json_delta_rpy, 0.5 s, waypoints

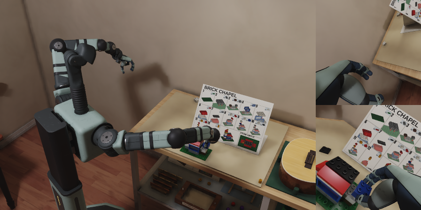R 593 -329 91, -10 29 -95, 95 32 0, 26, tips 13 19 104, 19 57 105, 5 57 105, -8 35 47. L 513 271 332, 0 0 -100, -100 8 0, 45, tips 13 -10 104, 20 -68 105, 5 -68 105, -8 -34 56. Base. Camera -476 -1221 1335, 52 63 -58, 76 -64 -2

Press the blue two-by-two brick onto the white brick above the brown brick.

{"right": {"position": {"x": -0.6, "y": 1.2, "z": 0.8}, "grip": 0.13, "thumb": {"thumb_x": 3.0, "thumb_y": 30.1, "thumb_z": -11.2}, "index": {"index_x": -1.6, "index_y": -16.5, "index_z": -5.2}, "middle": {"middle_x": -0.1, "middle_y": -15.3, "middle_z": -6.1}, "ring": {"ring_x": 0.0, "ring_y": -0.4, "ring_z": -0.1}}, "left": {"position": {"x": 0.1, "y": -0.2, "z": 0.0}, "thumb": {"thumb_x": -0.1, "thumb_y": 0.5, "thumb_z": 0.0}, "index": {"index_x": 0.0, "index_y": -0.7, "index_z": -0.2}, "middle": {"middle_x": 0.0, "middle_y": 0.1, "middle_z": 0.0}, "ring": {"ring_x": 0.0, "ring_y": 0.1, "ring_z": -0.5}}}
